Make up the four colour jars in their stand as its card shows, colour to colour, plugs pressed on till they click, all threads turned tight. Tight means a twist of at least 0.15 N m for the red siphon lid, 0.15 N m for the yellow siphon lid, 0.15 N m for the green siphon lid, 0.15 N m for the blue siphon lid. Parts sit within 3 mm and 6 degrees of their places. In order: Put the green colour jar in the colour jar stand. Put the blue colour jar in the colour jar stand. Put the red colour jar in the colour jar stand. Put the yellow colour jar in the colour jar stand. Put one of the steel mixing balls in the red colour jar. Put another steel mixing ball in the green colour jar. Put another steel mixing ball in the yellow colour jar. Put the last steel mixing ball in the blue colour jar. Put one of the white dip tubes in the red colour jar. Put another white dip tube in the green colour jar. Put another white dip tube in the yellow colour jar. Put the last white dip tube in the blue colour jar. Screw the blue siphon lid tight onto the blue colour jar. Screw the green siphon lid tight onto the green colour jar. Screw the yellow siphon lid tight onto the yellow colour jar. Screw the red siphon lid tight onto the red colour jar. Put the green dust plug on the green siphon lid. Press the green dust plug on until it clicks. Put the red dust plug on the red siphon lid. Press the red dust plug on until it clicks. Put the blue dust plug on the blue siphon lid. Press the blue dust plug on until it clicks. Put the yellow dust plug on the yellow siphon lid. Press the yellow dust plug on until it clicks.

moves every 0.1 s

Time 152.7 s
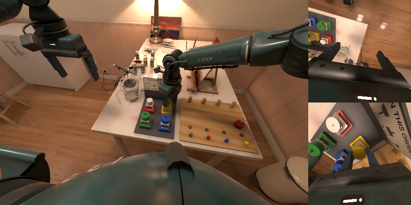C548 R515603348499600500567500574038e572519306 L436556335500600500401500514110e381524289

R500502500500556500500
R499502500500556500500
R499502500500557500500e491489499
R499502500500557500500
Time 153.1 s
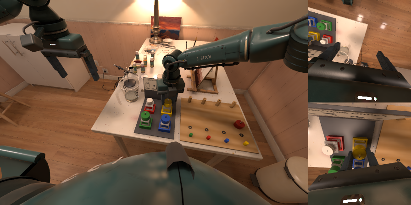C548 R515604348499600500600501503038e570516306 L436557335500600500401500514110e381524289

R499502499500557500500
R499502499500557500500
R499502500500557500500e495496499
R499502500499557500500
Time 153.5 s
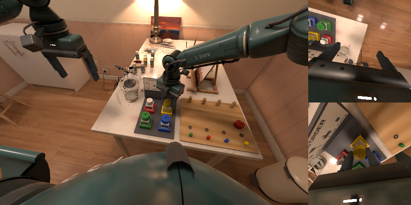C548 R515603348499600501571501430038e567512305 L436557335500600500401500514110e381524289

R499502500499556500500e499503501
R499502500500556500500
R499502500500556500500
R499502500499553500510
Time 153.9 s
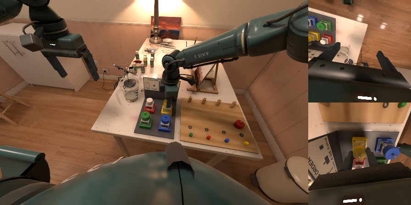C548 R515603348500600501509501400038e565511305 L436556335500600500401500514110e380524289

R499502500499535500500
hold
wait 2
R500499500
hold
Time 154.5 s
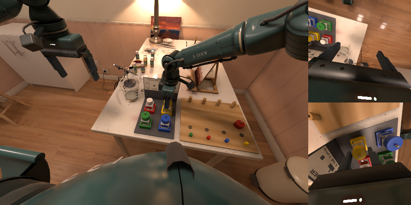C548 R515604348500600500478500402048e563510304 L436556335500600500401500514110e381524289

hold
hold
R500500500500477500500
R500500500501454500500
R501500500500443501500
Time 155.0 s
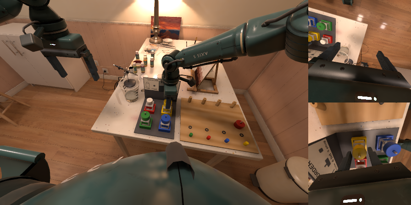C548 R515604348500600501509501400048e565511305 L436556335500600500401500514110e381524289

R501500500500442500500
R500500501500442500500
R500500500500442500500
R500500500500442500500
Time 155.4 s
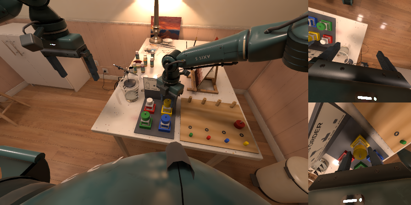C548 R515604348500600500580500439048e569516306 L436556335501600500401500514110e381524289

R501500500500442500500
R500500500500442500500
R501500500500442501500
R501500500500442500500
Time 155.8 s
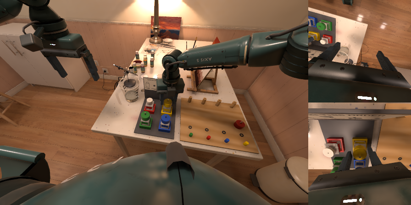C548 R515604348499600500598501518048e572520306 L436556335501600500401500514110e381524289

R500500500500442500500
R500500500500441500500e503504500
R500500500500441501500
R501500501500442500500
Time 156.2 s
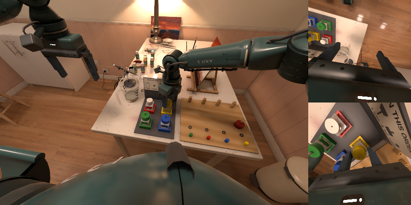C548 R515604348499600500552500585048e574523307 L436556335501600500401500514110e381524289

R500500500500442500500
R500500500500442500500
R500500500500442500500
R501500500500442500500
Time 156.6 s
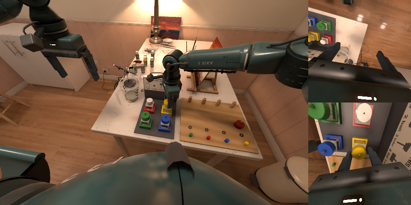C548 R515604348500600500472500596048e575526307 L436557335500600500401500514110e381524289

R500500500500446500500
R500500500500464500500
R500500500
hold
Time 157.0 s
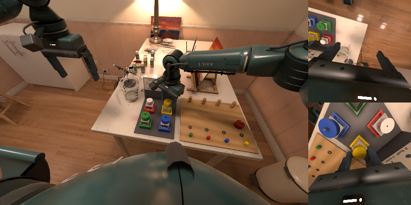C548 R515604348499600500428499569048e576528307 L436557335500600500401500514110e381524289

R500500500500500500485
hold
hold
hold
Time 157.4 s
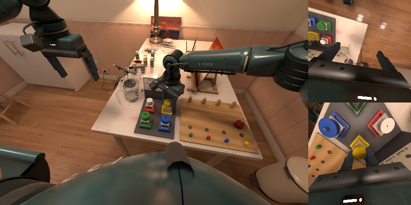C548 R515604348499600500428499569039e576528307 L436557335500600500401500514110e381524289

R500500500500504500500
R500500500500524500500e497493500
R500500500500545500500
R500500500500555500500
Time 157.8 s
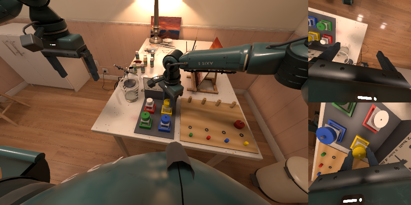C548 R515604348500600500445499583038e575526307 L436557335500600500401500514110e381524289

R500500500500558500500
R499500500500558500500
R499500500501558500500
R499500501501558500500
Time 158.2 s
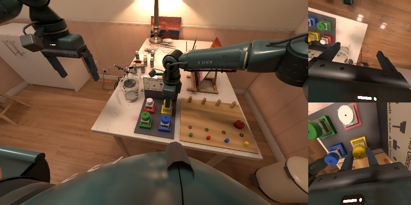C548 R515604347500600500533500594038e574524307 L436557335500600500401500514110e381524289

R500501501501559500500e496491499
R500501501500559500500
R500501501500558500500
R500501501501558500500
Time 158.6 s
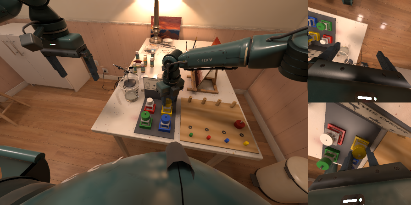C548 R515603348499600500592501539038e573521307 L436556335500600500401500514110e381524289

R500501501501558500500
R500501500500559500500e494489499
R500501500500559500500
R500501500500558499500
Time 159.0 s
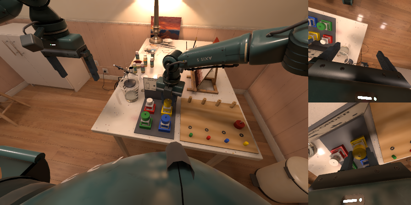C548 R515604348499600500594501467038e570517306 L436556335500600500401500514110e381524289

R500501500500558500500
R500501500500558500500
R500501500500558500500
R500501500499559500500
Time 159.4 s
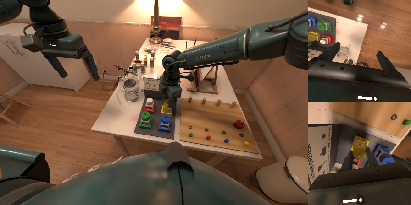C548 R515604348499600501530501405038e567514305 L436557335500600500401500514110e381524289

R500501500499555500510e489489497
R500501500500535500500
R500500500
R500500499500502500500
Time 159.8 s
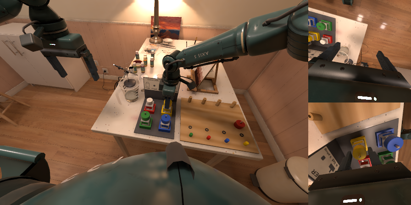C548 R515604348499600501478501402048e564510305 L436556335500600500401500514110e381524289

hold
hold
R500500500500477500500
R500500501500454500500
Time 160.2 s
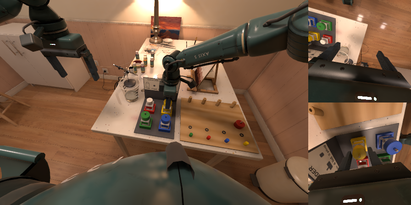C548 R515604348499600501488500401048e565511305 L436556335501600500401500514110e381524289

R501500501500442500500
R501500500500442500500
R500500500500442500500
R500500500500442500500
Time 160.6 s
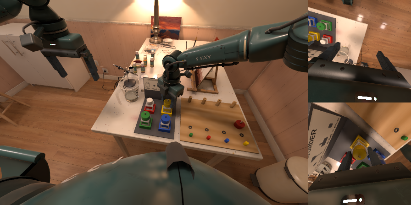C548 R515604348499600500573500432048e569516306 L436556335500600500401500514110e381524289

R500500501500442500500
R500500500500442500500
R500500500500442500500
R501500500500442500500
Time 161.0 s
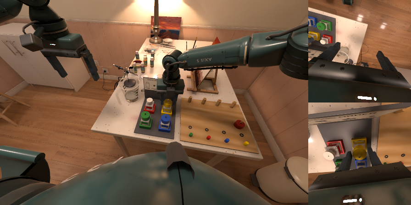C548 R515604348500600500600500498048e572520306 L436556335500600500401500514110e381524289

R501500501500442501500e505505500
R500500500500441501500
R500500500500442500500
R500500500500442500500
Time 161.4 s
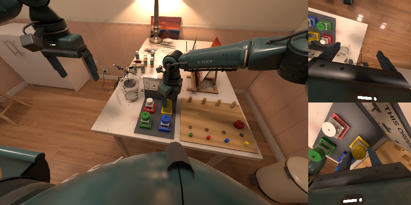C548 R515604348500600500561500579048e574523307 L436556335500600500401500514110e381524289

R500500501500442500500
R500500500500442500500
R500500500500442500500
R500500500500441500500
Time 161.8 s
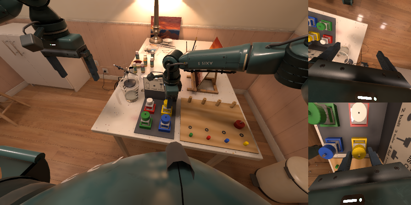C548 R515604348500600500493500600048e575526307 L436557335500600500401500514110e381524289

R500500500500441500500e501502500
R500500500500446500500
R500500500500465500500
R500500500500486500500
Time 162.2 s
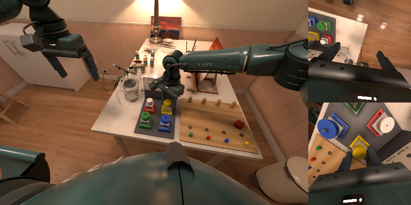C548 R515604348500600500430499571048e576528307 L436557335500600500401500514110e381524289

hold
R501500500500500500482
hold
R500500500
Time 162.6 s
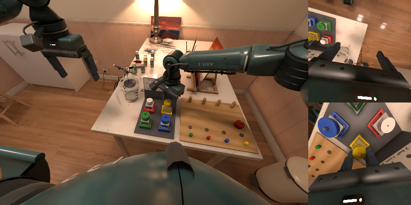C548 R515604348500600501428499569038e576528307 L436557335500600500401500514110e381524289

hold
R500500500500504500500
R500500500500523500500
R500500500500544500500
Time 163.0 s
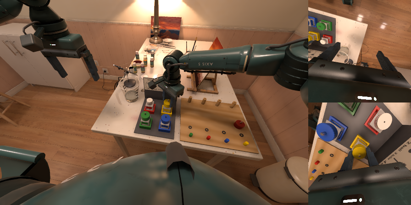C548 R515604348500600500437499578038e576527307 L436557335500600500401500514110e381524289

R500500500500556500500
R500500500500558500500
R499500501501559500500
R499501501501558500500e497491499
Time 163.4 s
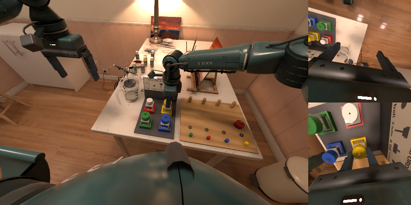C548 R515604348500600500524500597038e575526307 L436556335500600500401500514110e381524289

R500501501501558500500
R500501501501559500500
R500501502501559500500
R500501502501559500500
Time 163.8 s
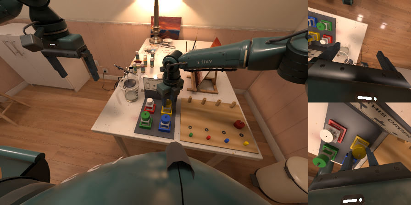C548 R515604347499600499588501548038e573523307 L436557335500600500401500514110e381524289

R500501502501558500500e495490499
R501501502501558499500
R501501501501558499500
R501501501500558499500
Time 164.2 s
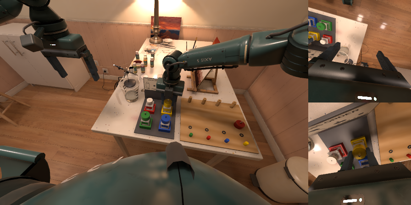C548 R515604348499600500595501468038e571519306 L436557335500600500401500514110e381524289

R501501501500558499500
R501502501500559499500
R501502501500559499500
R501502501500558500500e489487498
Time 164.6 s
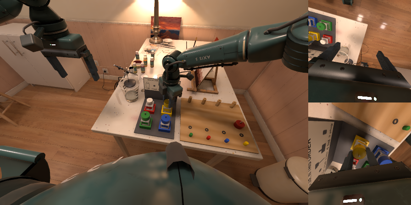C548 R515604348499600500549500413038e569516306 L436556335500600500401500514110e381524289

R501502501500559500500
R500502500500556500500
R500501500500537500500
hold
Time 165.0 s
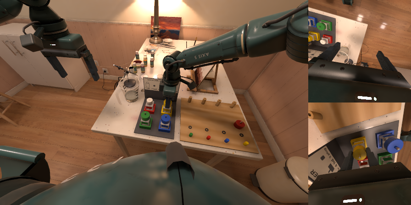C548 R515604348499600500480500402038e565511305 L436556335500600500401500514110e381524289

R500501500500504500500
hold
hold
R499501501500501500510
hold
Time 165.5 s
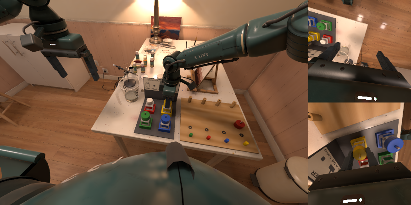C548 R515604348499600500479500402038e565511305 L436556335500600500401500514110e381524289

hold
hold
R500498499500498500500
R500489499500485500500
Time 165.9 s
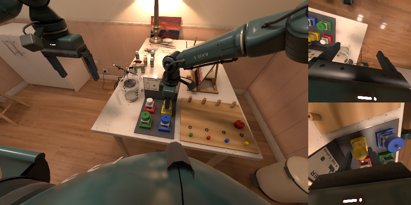C548 R515604348499600500479500402048e565511305 L436556335500600500401500514110e381524289

R503480499500469500500
R514481497500456500500
R527488494500448500512
R536496492501443500500
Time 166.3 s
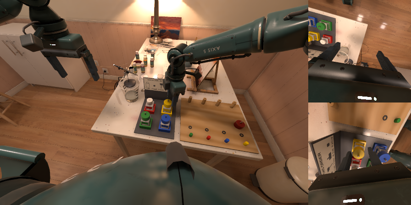C548 R519598347500600500525500403049e573509303 L436556335501600500401501514110e381524289

R539500491501441500500
R539503490500441500500
R539504490499441500500
R538505490500441500500
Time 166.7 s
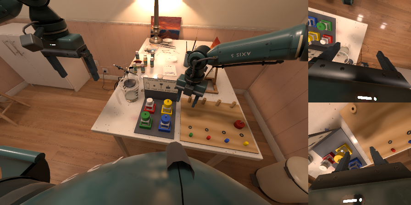C548 R537598343499600500593501464060e590512298 L436556335501600500401501514110e381524289

R539505490500440499500
R539506490500440499500e531507482
R539507490500440500500e530509481
R538506491500441500500e530510479
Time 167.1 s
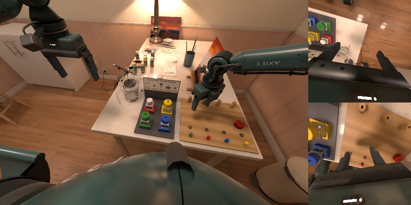C548 R553601339499600501589500546060e604516291 L436556335501600500401501514110e381524289

R539506490500440500500e527510479
R539506491500440499500e525509478
R538507491500440499500e523509478
R538507490500440500500e522510477
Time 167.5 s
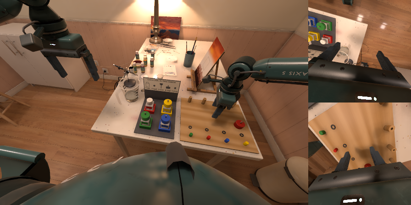C548 R569603336500600501523499597060e615520282 L436556335501600500401500514110e381524289

R538507490499441500500e520509477
R539508490499441500500e519510476
R538508490500440499500e517509476
R538508490500440500500e515508477
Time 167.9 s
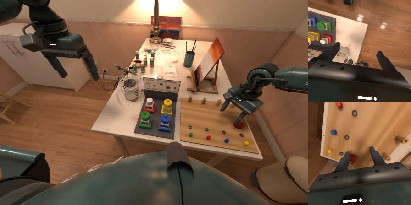C548 R583606332499600500452499588060e624524272 L436557335501600500401501514110e381524289

R537507491500441500500e513507478
R532506493500449500500
R525505494500460499500
R514503496500477499500
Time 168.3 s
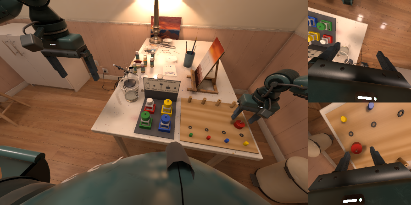C548 R599609329500600501403499523060e628527264 L436557335501600500401500514110e380524289

hold
hold
R499500501500500500500
hold
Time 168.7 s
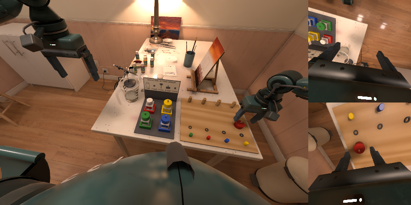C548 R600610328500600501401500516060e629528263 L436557335500600500401500514110e381524289

R500500500
R500501500500500500490
R501507500
R502515500
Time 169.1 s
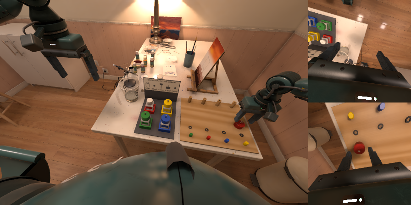C548 R600611328500600501401500516050e629528264 L436557335500600500401500514110e381524289

R501520500
R500520500
R500514501
R500507500
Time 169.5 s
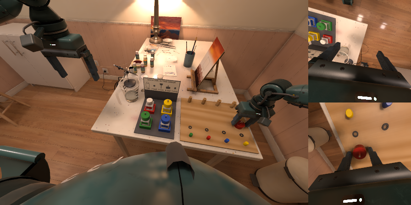C548 R600618328500600500401500516050e628531266 L436557335500600500401500514110e381524289

R500502500
hold
R500500500500500500484
hold
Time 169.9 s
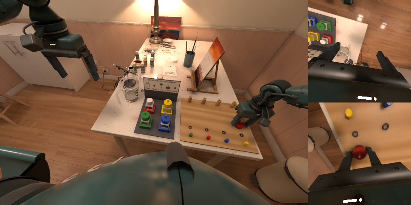C548 R600619328500600501401500516042e628531266 L436557335500600500401500514110e381524289

hold
hold
R500499500
R500495500
R498490500
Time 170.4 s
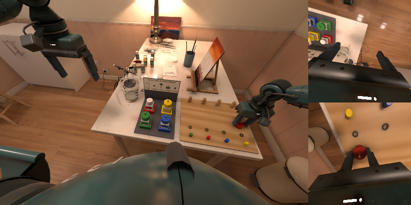C548 R600618328500600501401500516038e628531265 L436557335500600500401500514110e381524289

R487483503500497500500
R474478506500493500500
R462477510500490500500
R454478511500488500500
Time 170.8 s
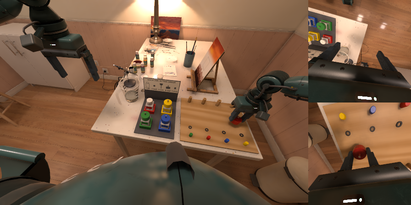C548 R591610330500600501400500507038e626528269 L436557335500600500401500514110e381524289

R450479512500487500500
R450481511500487500500
R449482512500488500500
R448483512500488500500e473488530
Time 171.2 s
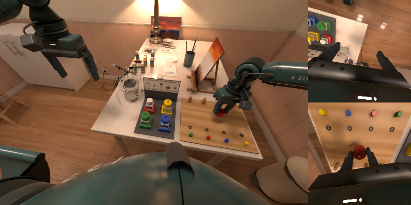C548 R570602335500600501401500489038e618524280 L436557335500600500401500514110e381524289

R448484512500488501500e470489530
R448485512500488501500e467490529
R448486512500488500500
R448487513500487500500
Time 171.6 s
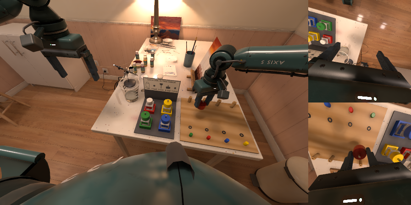C548 R548595339500600500404500472038e604520292 L436556335500600500401500514110e381524289

R447490513500487500500
R447491512500488500500
R447493512500488500500
R447495512500488501500
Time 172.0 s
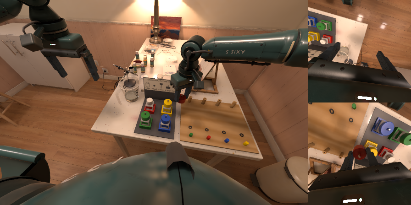C548 R528591343500600500410500457038e586520302 L436556335500600500401500514110e381524289

R446499512500488501500
R446501513501488501500e450506514
R449508512501488500500e449509511
R454512511500489500500e452513507
